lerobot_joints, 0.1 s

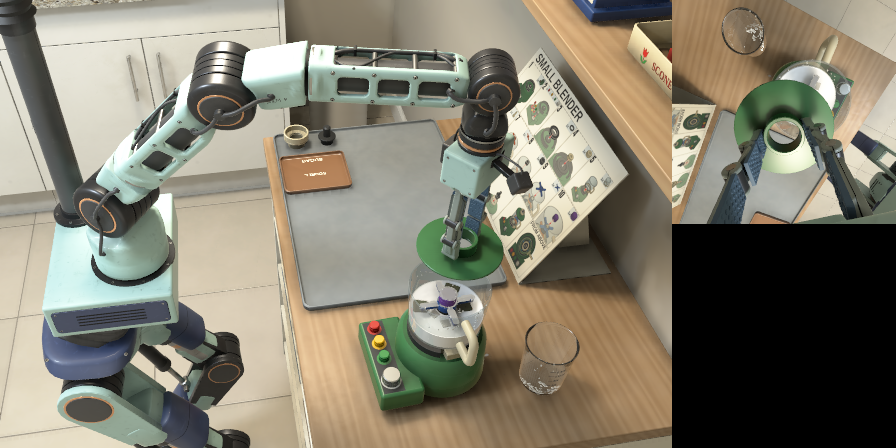R joints 34 35 25 58 -14 89 36, 572 -198 273, -1 1 -100, -75 -66 0, 51. Torso joints 336. Base. Camera 246 -964 1080, 12 71 -70, 99 -16 0
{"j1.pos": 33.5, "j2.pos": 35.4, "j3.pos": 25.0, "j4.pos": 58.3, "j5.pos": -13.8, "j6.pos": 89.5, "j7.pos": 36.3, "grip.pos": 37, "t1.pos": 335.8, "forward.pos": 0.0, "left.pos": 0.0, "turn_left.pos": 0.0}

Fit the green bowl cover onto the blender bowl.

{"j1.pos": 35.6, "j2.pos": 39.0, "j3.pos": 23.5, "j4.pos": 51.7, "j5.pos": -14.7, "j6.pos": 92.1, "j7.pos": 31.0, "grip.pos": 30, "t1.pos": 335.8, "forward.pos": 0.0, "left.pos": 0.2, "turn_left.pos": 0.0}
